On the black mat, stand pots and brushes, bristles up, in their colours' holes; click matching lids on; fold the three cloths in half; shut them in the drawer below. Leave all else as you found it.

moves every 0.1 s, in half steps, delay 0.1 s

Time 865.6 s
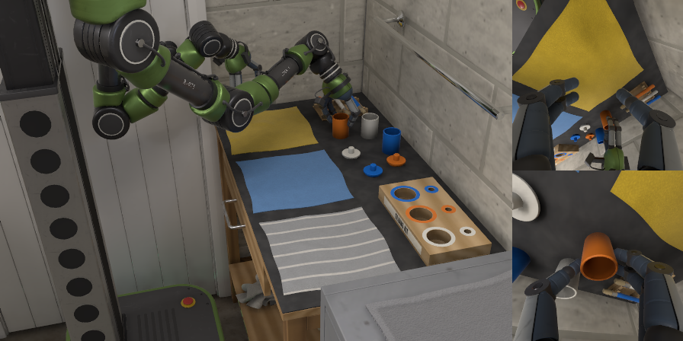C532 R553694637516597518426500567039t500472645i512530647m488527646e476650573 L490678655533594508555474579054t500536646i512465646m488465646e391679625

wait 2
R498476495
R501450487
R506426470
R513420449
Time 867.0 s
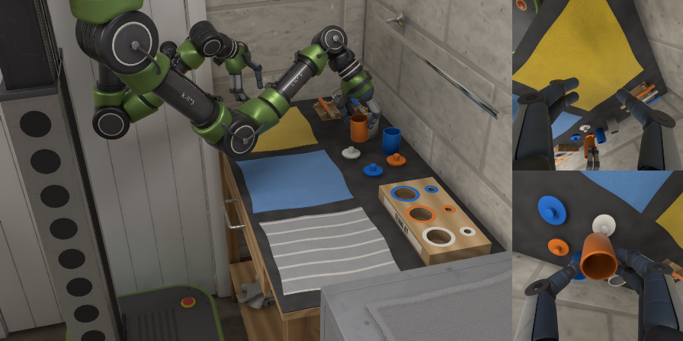C532 R563680605516597518426500567038t500473645i512530647m488525646e478660557 L490678655533594508555474579054t500536646i512465646m488465646e391679625

R535498376
R534498378
R532498377
R532498377
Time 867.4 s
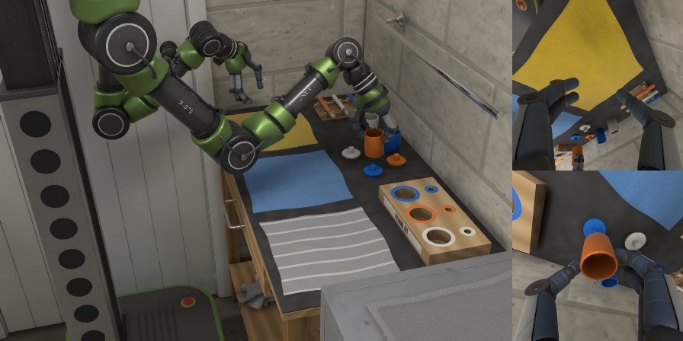C532 R570680581516597518426500567037t500473645i512530647m488525646e480664545 L490678655533594508555474579054t500536646i512465646m488465646e391679625

R534498378
R534498378
R534498378
R534498378
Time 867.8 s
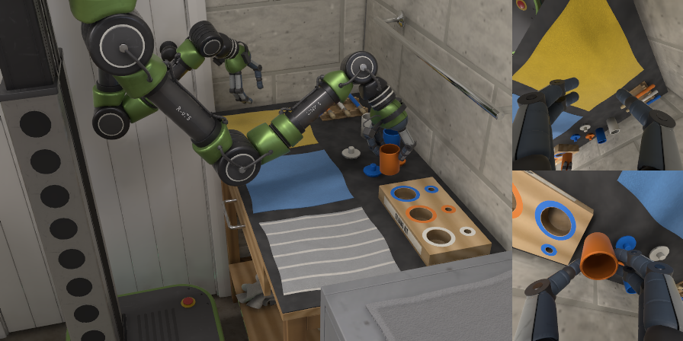C532 R576680560516597518426500567037t500473645i512530647m488525646e481665536 L490678655533594508555474579054t500536646i512465646m488465646e391679625

R534498378
R533498380
R530502387
R525508400
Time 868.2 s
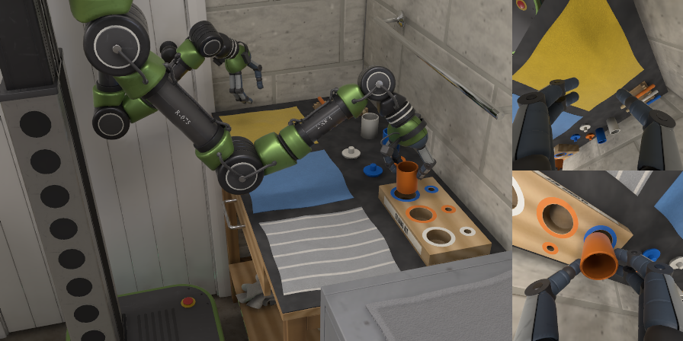C532 R582680539516597518426500567037t500473645i512530647m488525646e484664528 L490678655533594508555474579054t500536646i512465646m488465646e391679625

R518516421
R511518442
R506514466
hold
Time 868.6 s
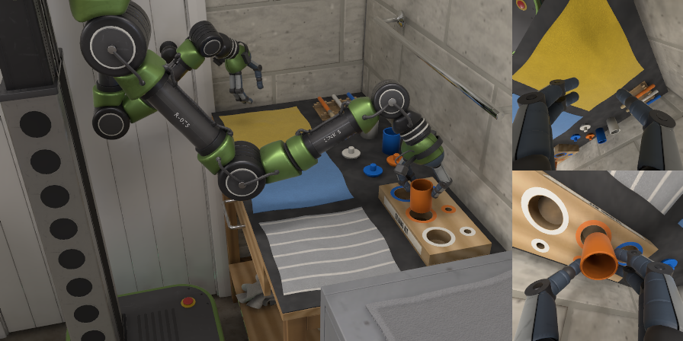C532 R586683526516597518426500567037t500473645i512530647m488525646e485664523 L490678655533594508555474579054t500536646i512465646m488465646e391679625

hold
hold
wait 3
R498496504
hold
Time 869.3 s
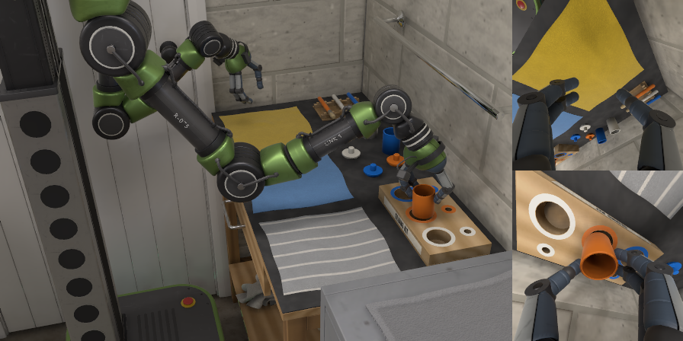C532 R586684525516597518426500567037t500473645i512530647m488525646e485664523 L490678655533594508555474579054t500536646i512465646m488465646e391679625

hold
hold
hold
R497498501499500502500
R499498502498500504500
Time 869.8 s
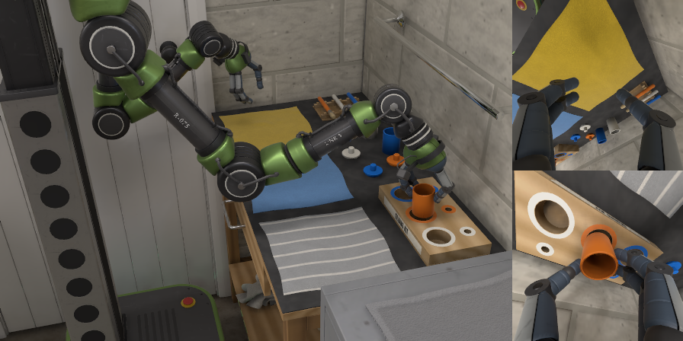C532 R586683525516597518426500567037t500473645i512530647m488525646e485664523 L490678655533594508555474579054t500536646i512465646m488465646e391679625

R500500504497500507500
R500500506495500507500
R500502506494500508500
R500502506494500508500
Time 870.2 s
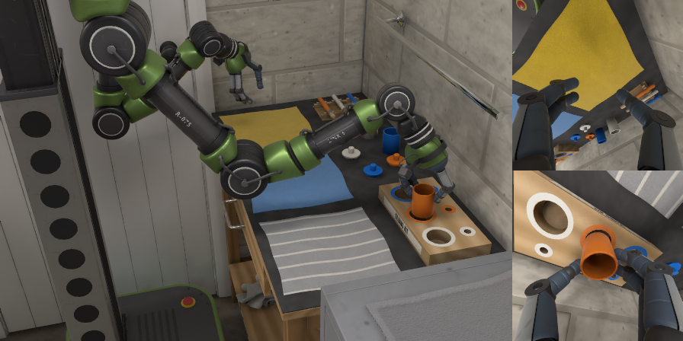C532 R586684526513598516426499567037t500473645i512530647m488525646e487663524 L490678655533594508555474579054t500536646i512465646m488465646e391679625

R498504504
R498506504498500504500
R497506501
R497506501
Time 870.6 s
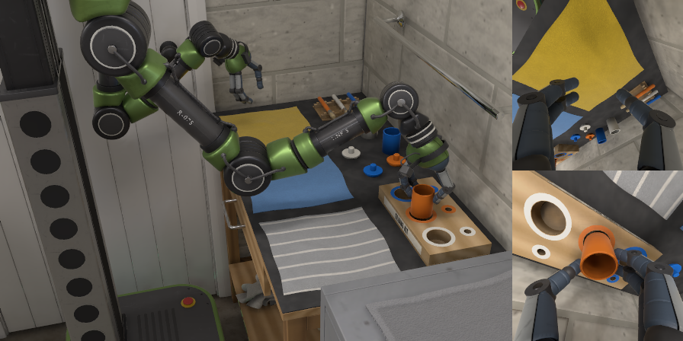C532 R586685527509599514426497567037t500473645i512530647m488525646e488662525 L490678655533594508555474579054t500536646i512465646m488465646e391679625

R498506499
R498508499
R498510499
R497512501
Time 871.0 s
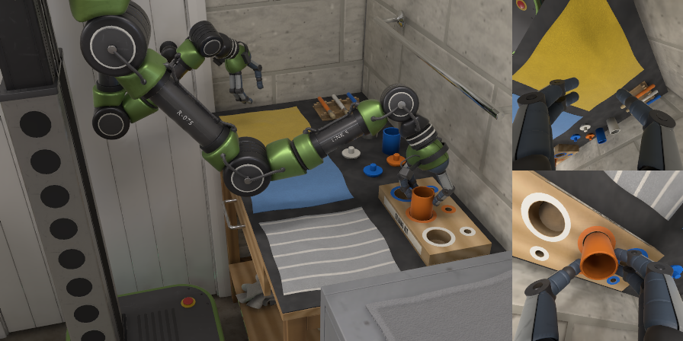C532 R586687527509599514426497567037t500473645i512530647m488525646e488662525 L490678655533594508555474579054t500536646i512465646m488465646e391679625

R497514501t500514497i500484496
R497512501
R498512499
R498512499
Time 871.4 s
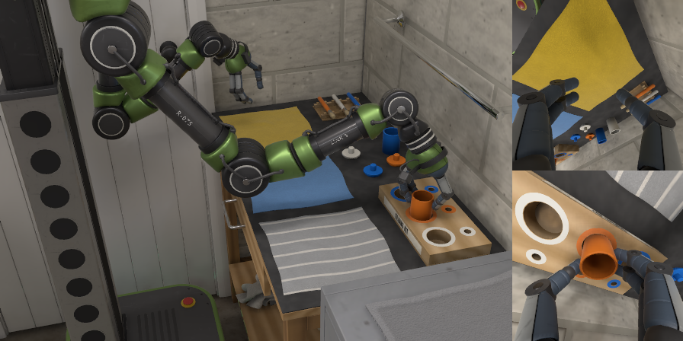C532 R586689527509599514426497567038t500473645i512530647m488525646e487662524 L490678655533594508555474579054t500536646i512465646m488465646e391679625

R498512499
R498512499
R497512501
R497512501
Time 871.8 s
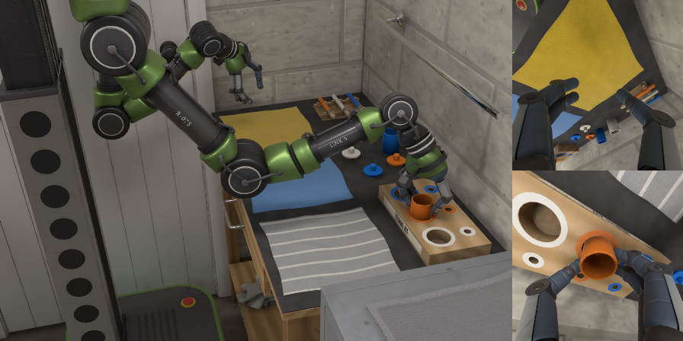C532 R586692527509599514426497567038t500473645i512530647m488525646e486663524 L490678655533594508555474579054t500536646i512465646m488465646e391679625

R497512501
hold
R498498499
hold
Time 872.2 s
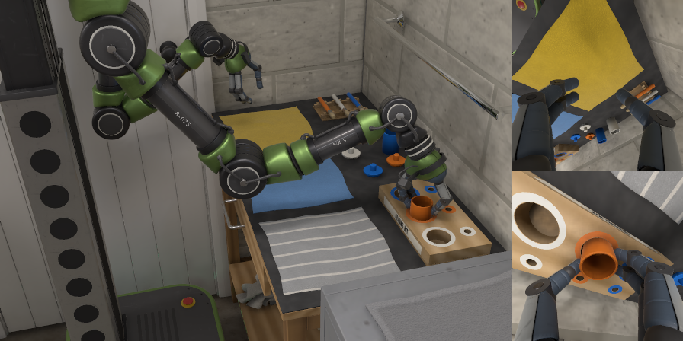C532 R586692527509599514426497567037t500473645i512530647m488525646e486663524 L490678655533594508555474579054t500536646i512465646m488465646e391679625

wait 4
Rt500513496i500486496m500491497
Rt500506499i500494499m500496499
Rt500499500i500501500m500501500
Rt500498500i500502500m500502500
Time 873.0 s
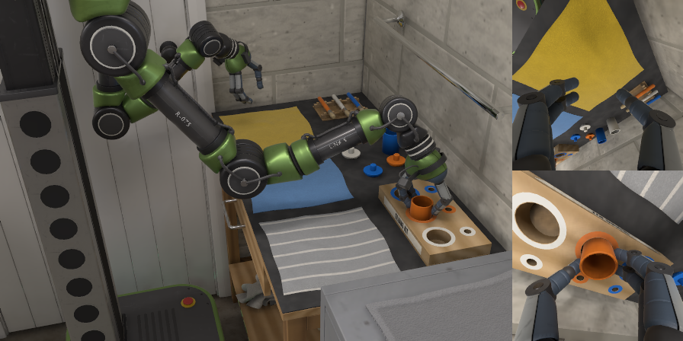C532 R586692527509599514426497567040t500471645i512531647m488526646e486663524 L490678655533594508555474579054t500536646i512465646m488465646e391679625

Rt500497500i500503500m500503500
Rt500496500i500504500m500504500
Rt500490500i500509500m500511500
Ri500507500m500511500
Ri500504500
